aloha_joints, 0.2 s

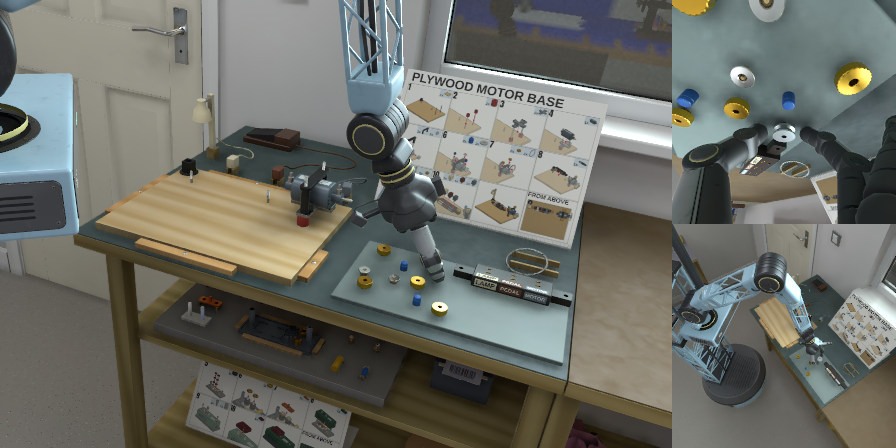R joints -6 52 5 114 -127 19 59, 745 73 24, 44 -12 -89, 26 97 0, 42, tips 0 -34 175, 30 124 157, 0 32 178, -30 124 157. Torso joints 600. Base. Camera 206 -774 615, 33 81 -48, 94 -33 8
[-0.109, 0.907, 0.091, 1.993, -2.219, 0.326, 1.028, 0.28, 0.000, -0.034, 0.175, 0.030, 0.124, 0.157, 0.000, 0.032, 0.178, -0.030, 0.124, 0.157, 0.600, 0.000, 0.000, 0.000]

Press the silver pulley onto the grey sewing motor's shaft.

[-0.106, 0.909, 0.093, 1.992, -2.222, 0.325, 1.029, 0.27, 0.000, -0.032, 0.176, 0.030, 0.125, 0.157, 0.000, 0.030, 0.178, -0.030, 0.124, 0.157, 0.600, 0.000, 0.000, -0.001]
